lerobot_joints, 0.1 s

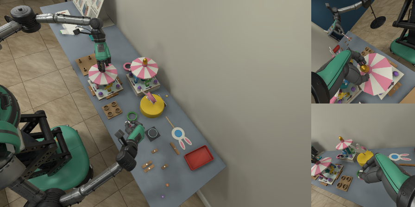R joints 18 45 11 101 89 -71 21, 520 -284 188, -2 80 -60, 100 2 -1, 0, tips 15 39 124, 16 55 125, 6 45 62, -10 42 56, -22 42 51. L joints 99 34 -87 70 123 -82 -72, 548 101 188, 0 2 -100, 28 96 2, 34, tips 15 -22 124, 24 -71 125, 7 -72 125, -10 -40 66, -22 -39 59. Torso joints 228. Base. Camera 374 -568 950, 36 36 -86, 84 -53 13
{"right_j1.pos": 18.2, "right_j2.pos": 45.1, "right_j3.pos": 10.9, "right_j4.pos": 101.3, "right_j5.pos": 89.2, "right_j6.pos": -71.4, "right_j7.pos": 21.4, "right_grip.pos": 0, "right_thumb_x.pos": 15.4, "right_thumb_y.pos": 39.3, "right_thumb_z.pos": 124.4, "right_index_x.pos": 16.1, "right_index_y.pos": 55.3, "right_index_z.pos": 125.2, "right_middle_x.pos": 6.3, "right_middle_y.pos": 45.2, "right_middle_z.pos": 62.3, "right_ring_x.pos": -10.1, "right_ring_y.pos": 42.4, "right_ring_z.pos": 56.2, "right_little_x.pos": -22.0, "right_little_y.pos": 42.0, "right_little_z.pos": 51.2, "left_j1.pos": 98.6, "left_j2.pos": 34.1, "left_j3.pos": -87.0, "left_j4.pos": 70.1, "left_j5.pos": 123.3, "left_j6.pos": -81.6, "left_j7.pos": -71.9, "left_grip.pos": 36, "left_thumb_x.pos": 15.1, "left_thumb_y.pos": -22.1, "left_thumb_z.pos": 123.7, "left_index_x.pos": 24.2, "left_index_y.pos": -71.0, "left_index_z.pos": 125.2, "left_middle_x.pos": 6.6, "left_middle_y.pos": -71.6, "left_middle_z.pos": 124.9, "left_ring_x.pos": -9.6, "left_ring_y.pos": -40.3, "left_ring_z.pos": 66.0, "left_little_x.pos": -21.7, "left_little_y.pos": -39.0, "left_little_z.pos": 59.0, "t1.pos": 228.2, "forward.pos": 0.0, "left.pos": 0.0, "turn_left.pos": 0.0}

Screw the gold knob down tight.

{"right_j1.pos": 18.3, "right_j2.pos": 45.1, "right_j3.pos": 10.9, "right_j4.pos": 101.3, "right_j5.pos": 89.1, "right_j6.pos": -71.4, "right_j7.pos": 21.5, "right_grip.pos": 0, "right_thumb_x.pos": 16.7, "right_thumb_y.pos": 50.9, "right_thumb_z.pos": 120.4, "right_index_x.pos": 17.7, "right_index_y.pos": 44.9, "right_index_z.pos": 121.3, "right_middle_x.pos": 6.2, "right_middle_y.pos": 45.2, "right_middle_z.pos": 62.2, "right_ring_x.pos": -10.2, "right_ring_y.pos": 42.6, "right_ring_z.pos": 55.8, "right_little_x.pos": -21.6, "right_little_y.pos": 42.1, "right_little_z.pos": 51.3, "left_j1.pos": 100.5, "left_j2.pos": 44.0, "left_j3.pos": -89.8, "left_j4.pos": 86.3, "left_j5.pos": 115.4, "left_j6.pos": -63.6, "left_j7.pos": -42.9, "left_grip.pos": 36, "left_thumb_x.pos": 15.1, "left_thumb_y.pos": -22.7, "left_thumb_z.pos": 123.8, "left_index_x.pos": 24.1, "left_index_y.pos": -71.0, "left_index_z.pos": 125.1, "left_middle_x.pos": 6.7, "left_middle_y.pos": -71.6, "left_middle_z.pos": 124.9, "left_ring_x.pos": -9.7, "left_ring_y.pos": -40.4, "left_ring_z.pos": 65.6, "left_little_x.pos": -21.6, "left_little_y.pos": -39.0, "left_little_z.pos": 59.1, "t1.pos": 227.7, "forward.pos": 0.0, "left.pos": 0.0, "turn_left.pos": 0.0}
